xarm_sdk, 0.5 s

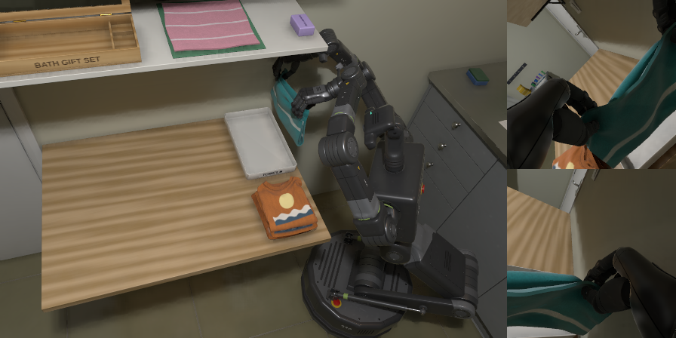R 613 -216 265, 21 24 -95, 92 28 27, 1, tips 19 43 122, 21 61 127, 4 57 125, -13 52 122, -28 54 109. L 491 -69 264, 24 14 -96, -88 -38 -28, 2, tips 13 -41 123, 23 -58 126, 3 -59 126, -13 -53 122, -28 -53 109. Base. Camera 342 1040 1244, 16 -62 -77, -93 -36 9
right.set_servo_cartesian([613.0, -215.5, 265.1, 164.0, -9.3, 109.3])
right.set_gripper_position(5)
right.move_thumb(19.3, 43.3, 122.2)
right.move_index(21.4, 61.2, 126.5)
right.move_middle(3.9, 56.7, 124.7)
right.move_ring(-12.7, 51.6, 121.7)
right.move_little(-27.6, 53.9, 109.3)
left.set_servo_cartesian([490.7, -69.1, 263.7, -163.9, 2.0, -65.9])
left.set_gripper_position(20)
left.move_thumb(13.1, -41.3, 122.6)
left.move_index(23.4, -58.2, 125.6)
left.move_middle(3.4, -58.9, 126.0)
left.move_ring(-13.4, -53.2, 122.2)
left.move_little(-27.8, -52.9, 109.2)
base.move(0.0, 0.0, 0.0)

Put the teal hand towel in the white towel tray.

right.set_servo_cartesian([624.4, -208.2, 249.4, 164.0, -9.4, 109.8])
right.set_gripper_position(0)
right.move_thumb(19.3, 67.2, 110.2)
right.move_index(20.0, 40.1, 118.3)
right.move_middle(4.9, 49.9, 121.1)
right.move_ring(-12.7, 51.4, 121.6)
left.set_servo_cartesian([499.6, -62.3, 248.3, -163.9, 2.1, -65.5])
left.set_gripper_position(0)
left.move_thumb(18.3, -67.3, 109.7)
left.move_index(20.3, -40.7, 118.0)
left.move_middle(4.3, -48.4, 120.8)
left.move_ring(-13.0, -51.0, 121.3)
left.move_little(-27.7, -52.9, 109.2)
base.move(-0.1, 0.1, 0.0)
